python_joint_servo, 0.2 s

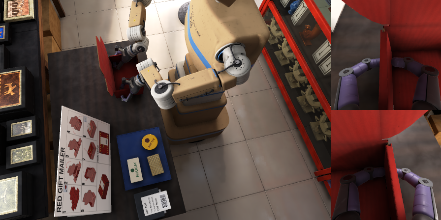R joints 69 9 -98 84 -65 -69 -105, 503 -128 12, 71 -14 -69, -18 -98 1, 5, tips 0 -8 129, 0 13 130. L joints 76 5 -106 87 -62 -60 -105, 494 90 18, 70 3 -72, 1 -100 -3, 13, tips 0 18 129, 0 -12 129. Torso joints 405. Base. Camera 441 700 1191, -13 -38 -92, -97 23 4
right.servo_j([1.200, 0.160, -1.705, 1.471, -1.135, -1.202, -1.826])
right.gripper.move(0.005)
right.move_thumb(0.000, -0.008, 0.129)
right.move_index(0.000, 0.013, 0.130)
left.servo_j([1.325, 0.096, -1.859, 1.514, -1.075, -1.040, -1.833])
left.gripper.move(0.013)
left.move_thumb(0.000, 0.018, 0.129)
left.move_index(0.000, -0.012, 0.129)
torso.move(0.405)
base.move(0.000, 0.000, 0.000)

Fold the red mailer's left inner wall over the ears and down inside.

right.servo_j([1.205, 0.169, -1.724, 1.492, -1.106, -1.203, -1.830])
right.gripper.move(0.000)
right.move_thumb(0.000, 0.002, 0.121)
right.move_index(0.000, -0.007, 0.117)
left.servo_j([1.300, 0.066, -1.912, 1.472, -1.012, -1.098, -1.840])
left.gripper.move(0.011)
left.move_thumb(0.000, 0.017, 0.128)
left.move_index(0.000, -0.011, 0.128)
torso.move(0.404)
